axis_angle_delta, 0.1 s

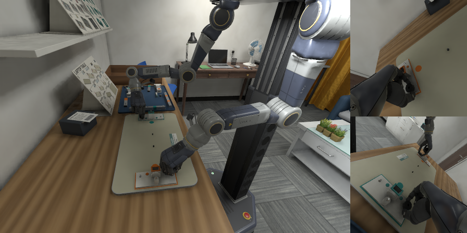R 448 -312 831, 0 -1 -100, 7 100 -1, 11, tips 14 28 124, 16 64 125, 7 44 68, -9 40 60, -21 40 55. L 450 111 831, -1 0 -100, -98 18 1, 9, tips 16 -30 124, 15 -65 125, 7 -44 68, -10 -40 60, -21 -40 54. Base. Camera 630 470 1298, -39 -77 -51, -91 42 5

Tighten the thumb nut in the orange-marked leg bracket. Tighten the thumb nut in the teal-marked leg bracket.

right position: 0.0 0.1 0.0; rotation: 0.00 0.00 -1.00 25.2; gripper: 0.0; thumb: 0.2 1.1 -0.2; index: 0.1 -0.9 -0.2; middle: 0.0 0.0 -0.3; ring: 0.0 0.1 -0.3; little: 0.0 0.0 -0.1
left position: 0.1 0.0 0.0; rotation: -0.02 0.00 -1.00 25.7; gripper: 0.0; thumb: 0.0 -1.5 -0.5; index: 0.2 1.5 -0.4; middle: 0.0 0.0 -0.2; ring: 0.0 0.0 -0.2; little: 0.0 0.0 -0.2
base: 0.0 0.0 0.0
